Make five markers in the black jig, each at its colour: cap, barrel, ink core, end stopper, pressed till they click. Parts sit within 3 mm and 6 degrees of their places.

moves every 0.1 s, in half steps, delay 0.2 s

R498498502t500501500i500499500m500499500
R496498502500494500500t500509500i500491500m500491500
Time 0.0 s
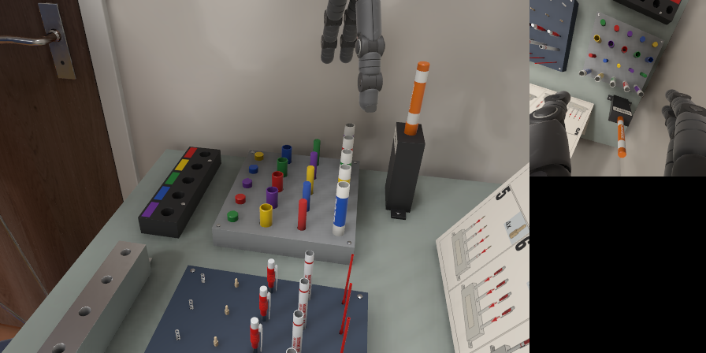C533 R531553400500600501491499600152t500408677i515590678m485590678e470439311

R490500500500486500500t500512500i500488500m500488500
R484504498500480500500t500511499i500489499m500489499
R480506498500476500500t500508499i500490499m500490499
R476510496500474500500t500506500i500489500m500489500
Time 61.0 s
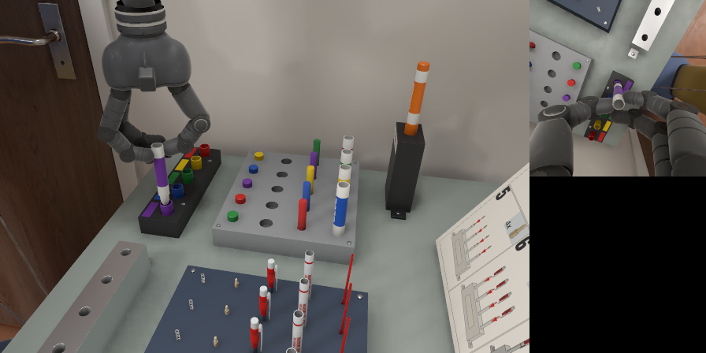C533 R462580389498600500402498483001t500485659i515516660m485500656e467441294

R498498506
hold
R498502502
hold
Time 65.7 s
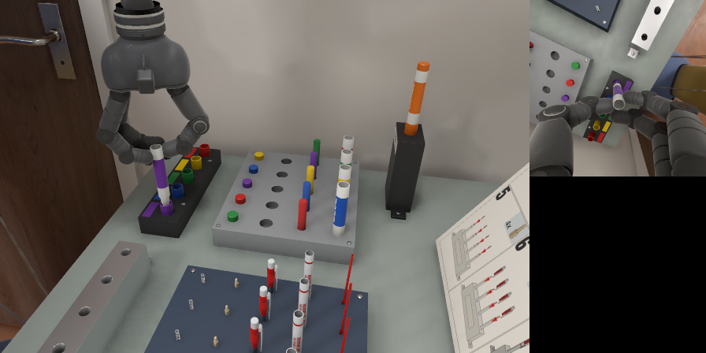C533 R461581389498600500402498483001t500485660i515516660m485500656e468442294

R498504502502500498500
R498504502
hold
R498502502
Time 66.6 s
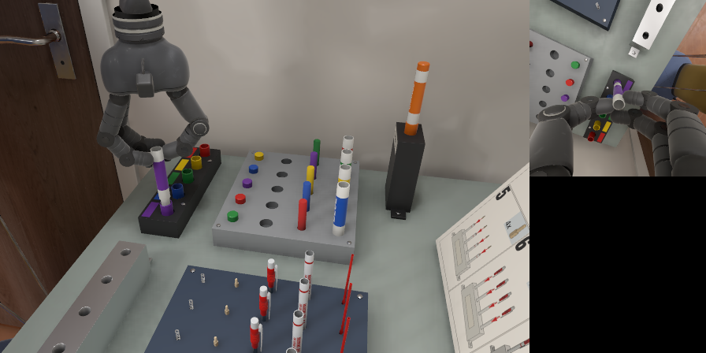C533 R461582389498600501402499483001t500485659i515516660m485500656e469443294

hold
R498506502500500498500
R498504502
hold
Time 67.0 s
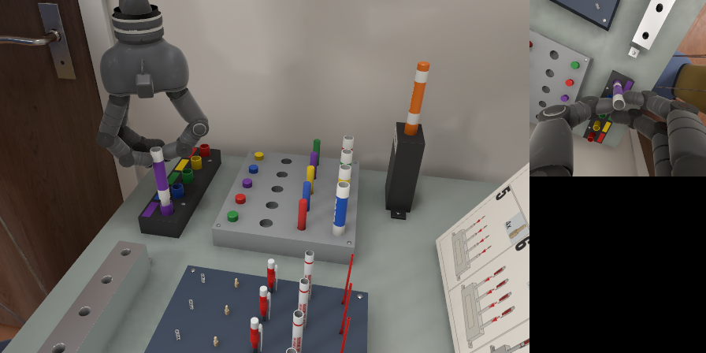C533 R461582389499600501402499483001t500485659i515516660m485500656e469443294

R498498502
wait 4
R498498502t500507496i500488494
Rt500502499i500496498
R498496502t500499500i500501500m500501500
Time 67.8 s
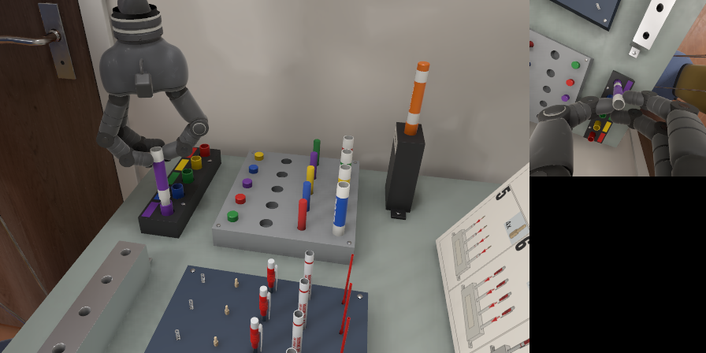C533 R461582389499600501401500483001t500485660i515516660m485500656e469443294

R498492502t500497500i500502500m500503500
R496474500t500496500i500503500m500504500
R492456500t500496500i500504500m500506501
R484458494t500492500i500510500m500519503
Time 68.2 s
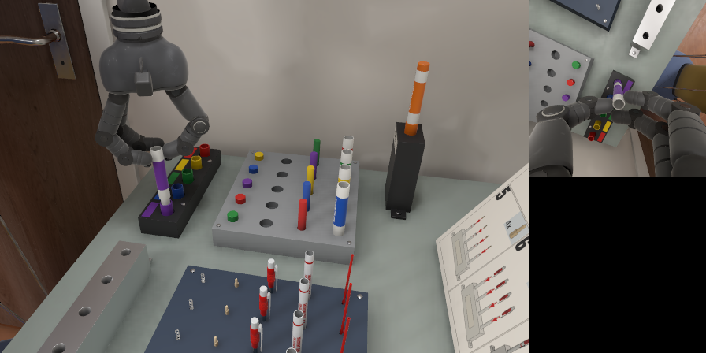C533 R461581389499600501401499483005t500482660i515518661m485501656e468443294

R478474490498500500500t500494499i500506499m500518503
R476492488i500502499m500514503
R478502490m500507502e496498492
R486512494
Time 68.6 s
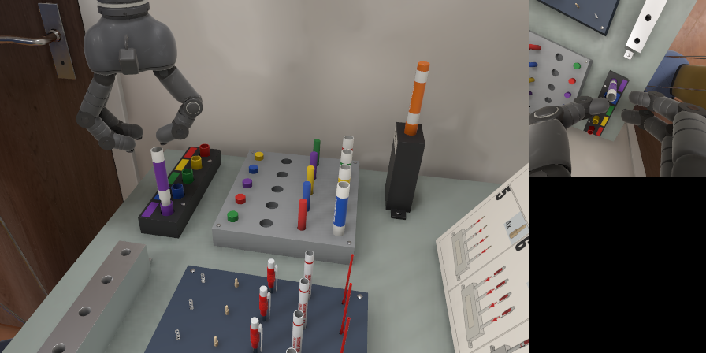C533 R458574388500600501402500483024t500475659i515525660m485518658e464438290

R494514498i500499500
R498516502t500501500
R500516502
R500518502
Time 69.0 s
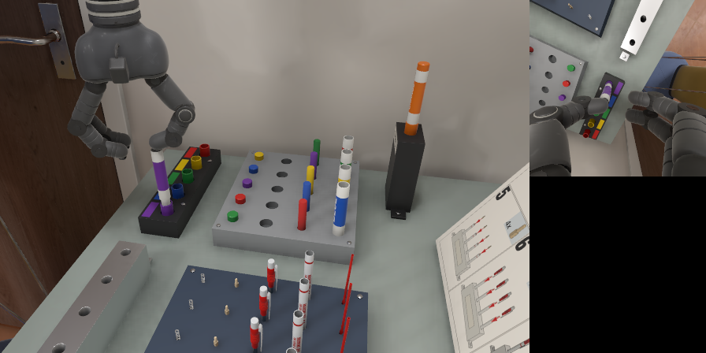C533 R456577386499600500402499483026t500475658i515524660m485523660e465439290

R498522500t500498503
R498526500498500500500t500496505
R500528500
Rt500493507
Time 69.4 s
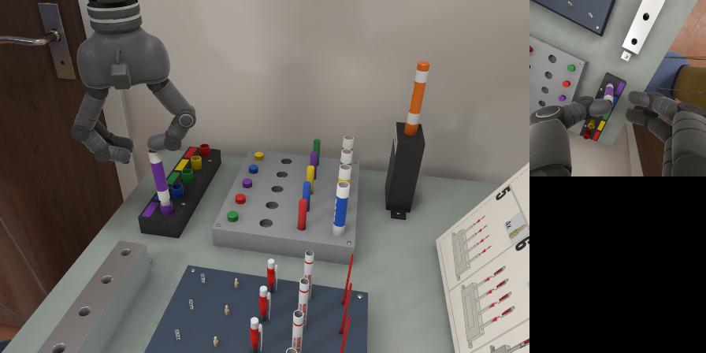C533 R456578386501600501401501483021t500479653i515524660m485523660e466440291

Rt500494507
R494512500t500493508
Rt500493508
Rt500493508
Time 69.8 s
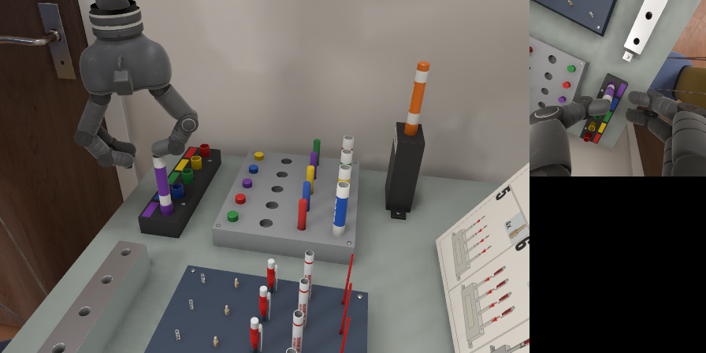C533 R457580386502600500401502483024t500477656i515524660m485523660e467441292

Rt500493508
Rt500492508
R496512500t500492508
R496496500t500491509
R498478500t500491509e488488488
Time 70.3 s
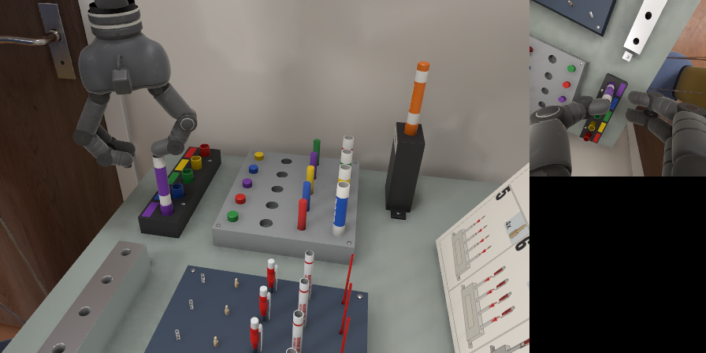C533 R457580386502600500402502483024t500477657i515524660m485523660e467441292

R508464500t500492507e480482482
R522458498t500496502e478482476
R540456497t500504495e480486472
R556458493t500507493e484490472
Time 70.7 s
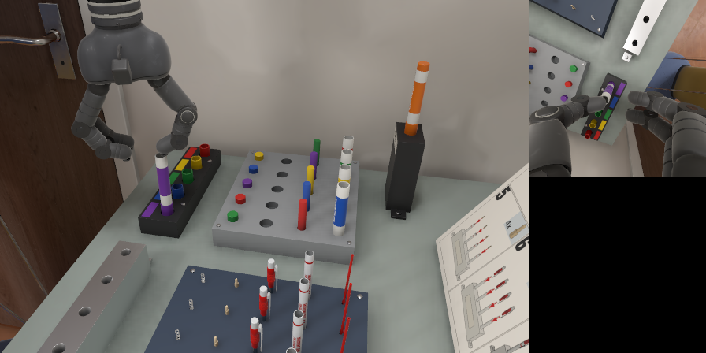C533 R457576386501600500402501483032t500469665i515524660m485523660e464438290

R574464489e488494474
R590468487e492498480
R602474487e496504486
R606476485e500506492
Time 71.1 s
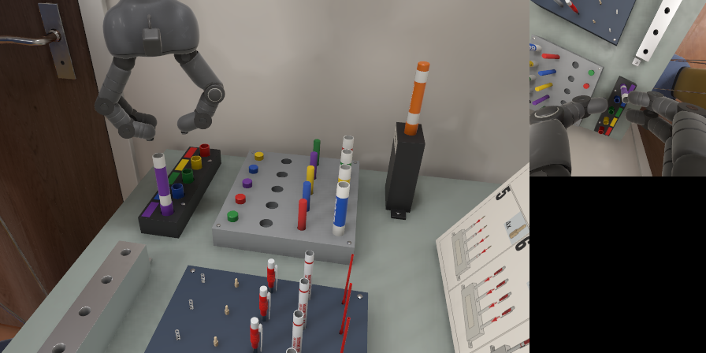C533 R469568384500600500402500483027t500474659i515524660m485523660e460435285

R608480485e504506498
R610482485e510508506
R610488485e512508514
R610490485e514510518
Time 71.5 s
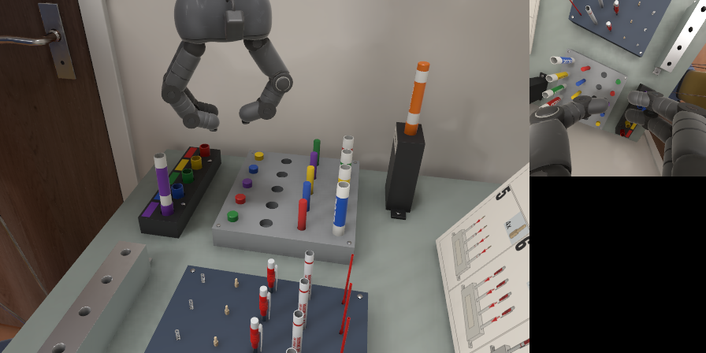C533 R492563381499600500402499483026t500475659i515524660m485523660e460436284

R606490485e518512522
R598494487e520514524
R572506491e520516522
R546524495e520522516
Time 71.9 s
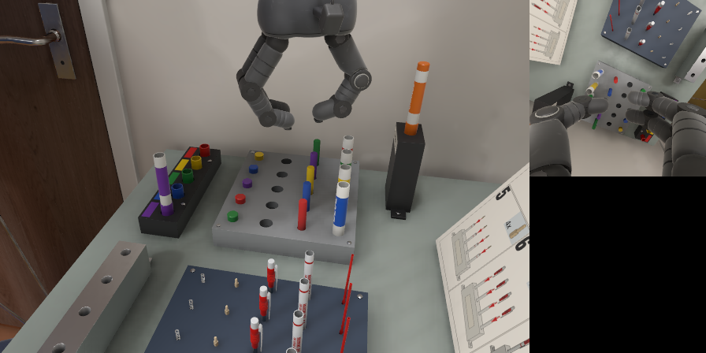C533 R515561377499600500402499483026t500475659i515524660m485523660e463438288

R520550500e526532508
R504576502e532546504
R498588502e534552502
R498588502e532554502
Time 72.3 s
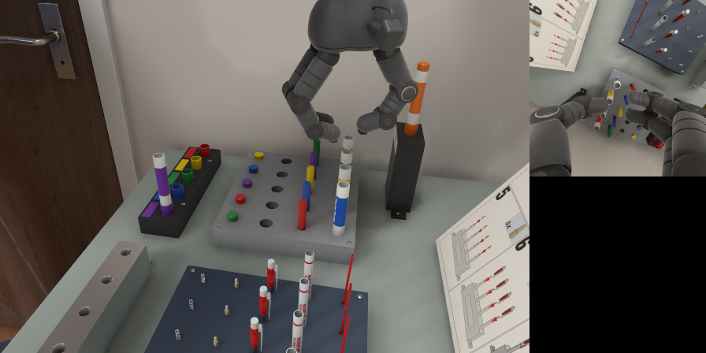C533 R527566376500600500402500483026t500475659i515524660m485523660e467441291

R498566504e524542502
R496544502e518534500
R496518502e512526494
R496504502e510526488
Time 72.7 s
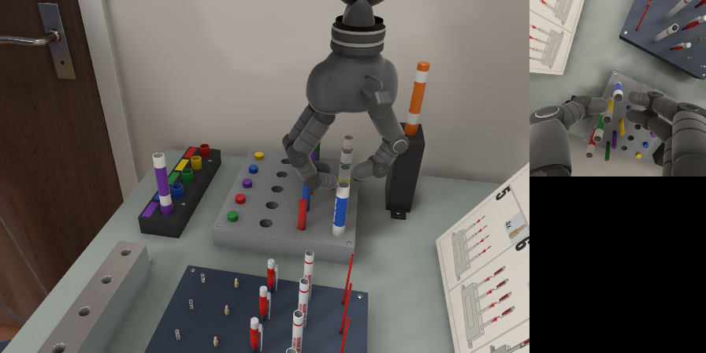C533 R527584376500600500401500483026t500475659i515524660m485523660e473451292

R496500502e510528488
Re508526490
hold
hold
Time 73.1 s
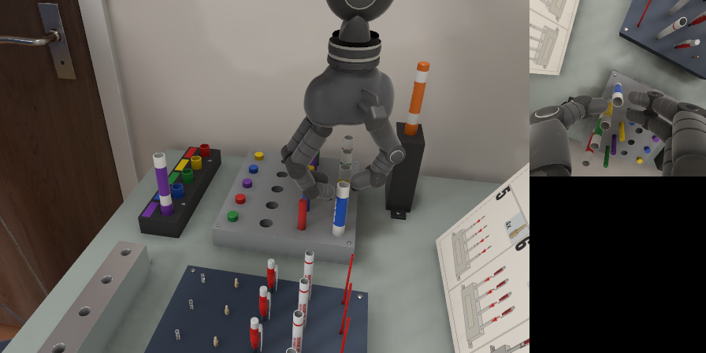C533 R527587376500600500401500483026t500475659i515524660m485523660e474455290

hold
hold
Rt500503500i500496500m500496500
Rt500504500i500495500m500495500
R500496502t500504500m500495500
